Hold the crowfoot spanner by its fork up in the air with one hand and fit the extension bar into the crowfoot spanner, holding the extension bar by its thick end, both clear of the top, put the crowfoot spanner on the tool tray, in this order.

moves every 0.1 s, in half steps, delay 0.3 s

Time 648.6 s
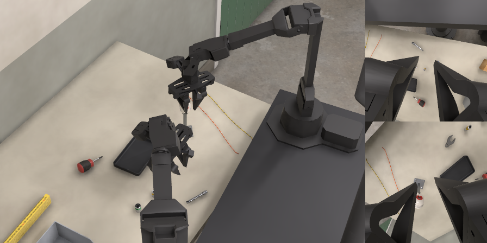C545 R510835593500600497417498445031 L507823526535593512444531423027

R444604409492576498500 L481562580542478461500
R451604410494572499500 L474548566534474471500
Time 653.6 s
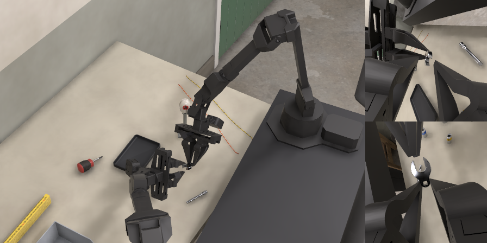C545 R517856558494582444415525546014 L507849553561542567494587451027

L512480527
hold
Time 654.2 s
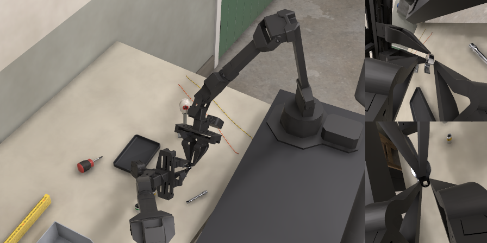C545 R517856558493582444415525546014 L510851557559538571498589454027

L502480509
hold
R491482496
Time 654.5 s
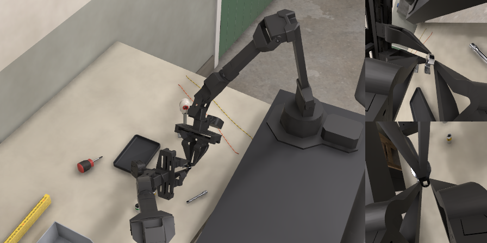C545 R517856558493582444415525546014 L510851557559538571498589454027

hold
hold
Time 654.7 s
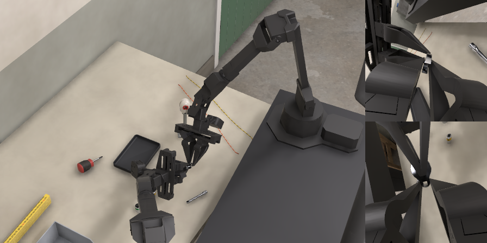C545 R517856558493582444415525546014 L510852557559539571498589454007

R491482496499500506513
hold
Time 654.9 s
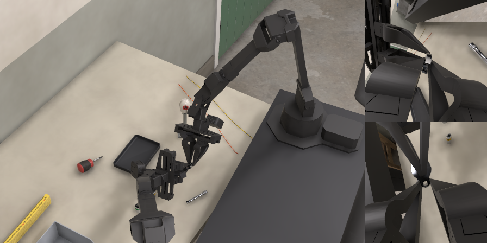C545 R517856558493582444415525546014 L510852557559539571498589454007

hold
hold
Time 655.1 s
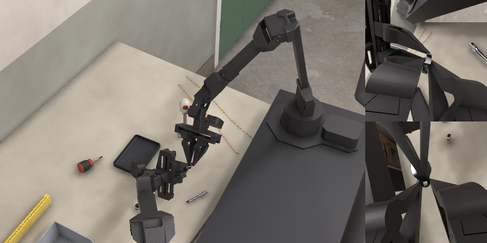C545 R517856558493582444415525546014 L510852557559539571498589454007

R494474501 L491460502506500499500
R496462507 L472432489509502498500
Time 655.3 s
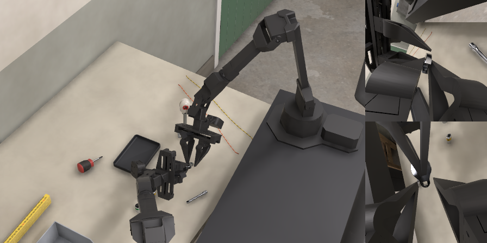C545 R517856558493582444415525546027 L510852557559539571498589454007

R506468508504508501496 L443420470508502494500
R519488496514518493500 L410418454503504486500
R535520484526530486500 L388432445496504481500
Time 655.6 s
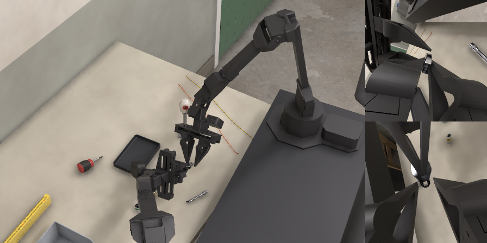C545 R517856558493582444415525546027 L510852557559538571498589454007

R550552471534538479500 L377470438486504474500
R551560467535540482500 L385492438482504473500
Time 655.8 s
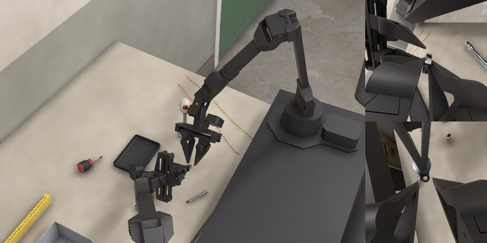C545 R517856559494583444415525547023 L508853555561539569499588452007

R546554470530536487500 L402498444483504477500
R537542476522526493500 L430502459488504483500
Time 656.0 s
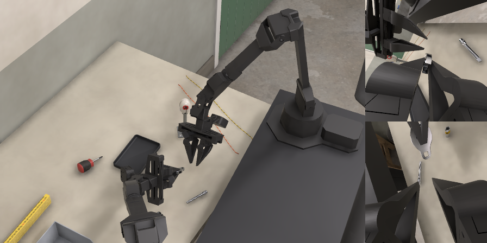C545 R520857559495586449421527555023 L501851551563537568503587450007

L456496477
hold
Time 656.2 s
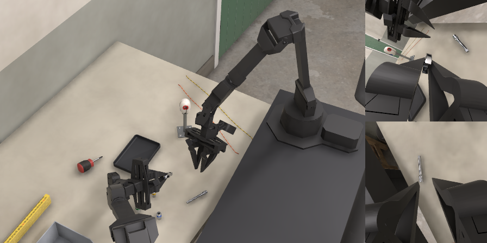C545 R524862556494591458430526566023 L492850546567536565509583445007

hold
R500502500502500500500
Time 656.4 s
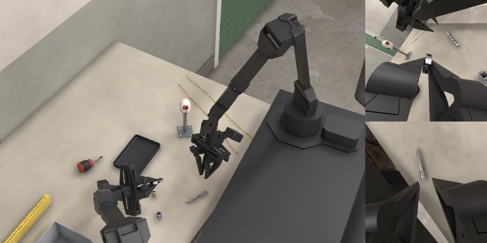C545 R527866554494594465437524574023 L486852541569536563513579440007

hold
hold
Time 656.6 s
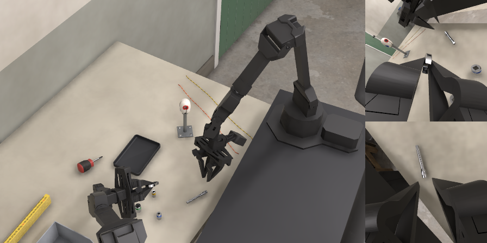C545 R528867553494594468439522576023 L483853540570535562514578439007

R495508488500500502500 L498472508506500501500
R488516481497500503500 L500462510508500502500
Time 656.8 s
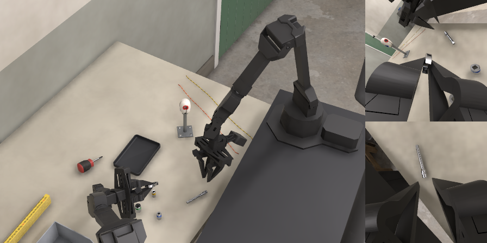C545 R528867553494595468439522576023 L483853540571535561514578439007

R486528474495498505500 L500460510
R484534472
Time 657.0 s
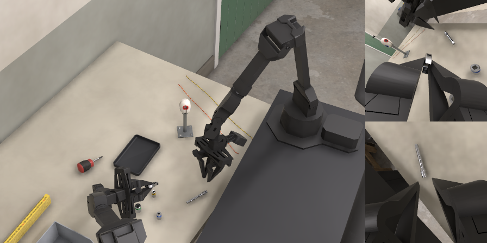C545 R528867554494595469439521576023 L483853540571535561514578439007

R486536472
R488536474
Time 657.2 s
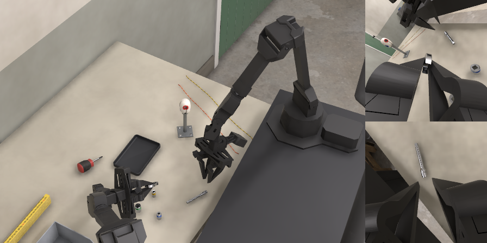C545 R529868553494595469439521576023 L483853540571535561514578439007

R489532479
R488524483
